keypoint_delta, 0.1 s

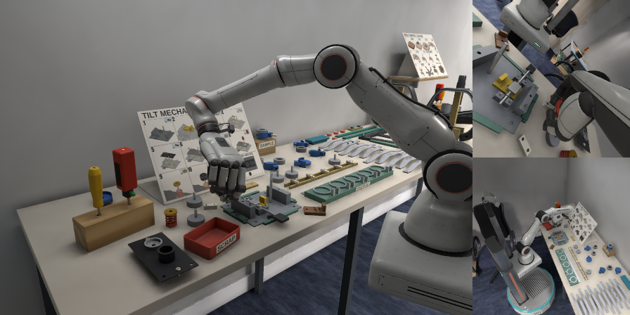R -30 415 874, -10 97 -21, 63 -10 -77, 0, tips 24 50 155, 26 82 157, 9 62 95, -14 59 86, -31 57 77. Base. Camera 476, 0 31 95, 100 -1 0

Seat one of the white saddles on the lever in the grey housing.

R523485533504499496498500503t500502500i500498500m500500500r500500500l500500500 B500500500
